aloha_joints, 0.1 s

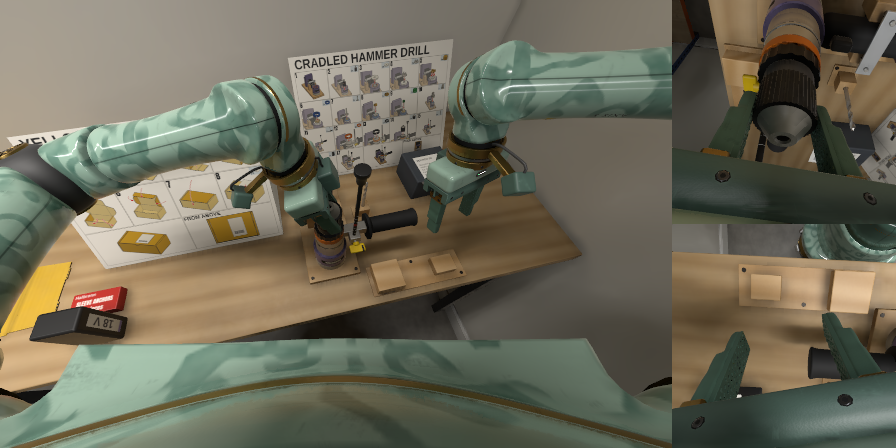R joints 105 46 -106 121 135 -107 79, 346 -206 191, -21 -11 -97, -47 88 0, 65. L joints 73 27 -73 124 106 -102 39, 349 4 196, 4 -37 -93, 99 11 0, 47. Torso joints 393. Base. Camera 115 -2 554, 51 -1 -86, -1 -100 0
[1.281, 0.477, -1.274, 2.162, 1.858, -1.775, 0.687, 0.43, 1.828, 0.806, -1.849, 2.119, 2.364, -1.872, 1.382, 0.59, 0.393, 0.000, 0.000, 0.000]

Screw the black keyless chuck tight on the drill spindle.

[1.243, 0.437, -1.202, 2.017, 2.091, -1.878, 0.116, 0.39, 1.826, 0.807, -1.849, 2.118, 2.362, -1.872, 1.380, 0.59, 0.394, 0.000, 0.000, 0.000]
